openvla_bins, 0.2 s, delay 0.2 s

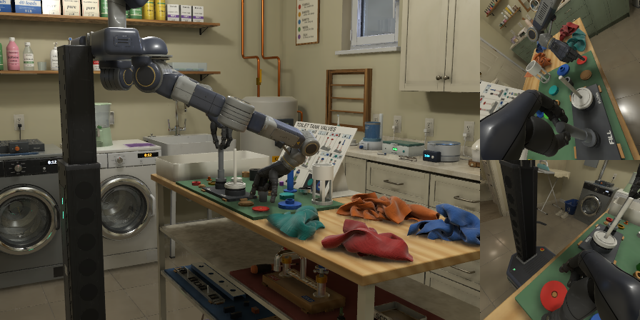R 72 124 1799, -28 94 -17, -74 -10 67, 54, tips 15 -2 125, 16 91 128, 6 44 74, -9 40 66, -21 39 59. L -77 -57 2105, 0 99 16, -75 -10 66, 13, tips 16 -33 124, 24 -60 126, 6 -61 125, -10 -42 57, -22 -41 51. Base. Camera 451, 0 -99 -15

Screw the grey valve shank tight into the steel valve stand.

128 128 128 128 128 128 146 128 128 128 128 128 128 128 128 128 128 128 128 128 128 128 129 129 128 129 198 139 1 128 128 128 128 128 128 128 128 128 128 128 128 128 128 128 128 128 128
